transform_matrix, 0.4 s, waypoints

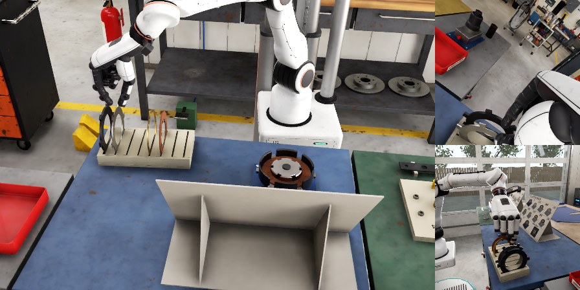R 468 -535 178, -1 -3 -100, -5 -100 3, 2, tips 22 49 177, 22 83 178, 9 62 106, -14 57 94, -31 56 85. Base. Camera 1537 -221 850, -79 -3 -61, -4 100 1
matrix: 0.999 -0.048 -0.007 0.468 -0.048 -0.998 -0.031 -0.535 -0.005 0.031 -0.999 0.178; gripper: 0.002; thumb: 0.022 0.049 0.177; index: 0.022 0.083 0.178; middle: 0.009 0.062 0.106; ring: -0.014 0.057 0.094; little: -0.031 0.056 0.085
base: 0.000 0.000 0.000

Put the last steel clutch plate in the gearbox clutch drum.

matrix: 0.998 -0.057 -0.010 0.469 -0.057 -0.998 -0.040 -0.535 -0.008 0.041 -0.999 0.146; gripper: 0.003; index: 0.022 0.084 0.178; little: -0.030 0.056 0.085
